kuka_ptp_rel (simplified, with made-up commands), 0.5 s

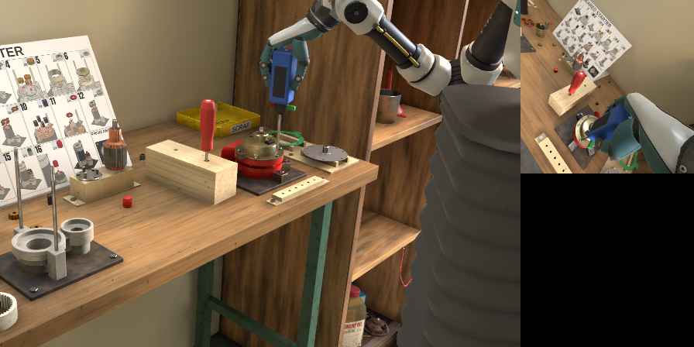R joints 3 31 129 19 -93 30, 421 -331 219, 2 3 -100, 97 -23 1, 36, tips 17 21 124, 22 72 125, 4 72 125, -13 69 121, -28 69 109. Torso joints 452. Base. Camera 351 975 557, 7 -92 -38, -99 -11 7

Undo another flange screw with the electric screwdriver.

PTP_REL {A1 0.13, A2 0.00, A3 -0.23, A4 0.03, A5 0.09, A6 -0.10}
GRIP(20.9)
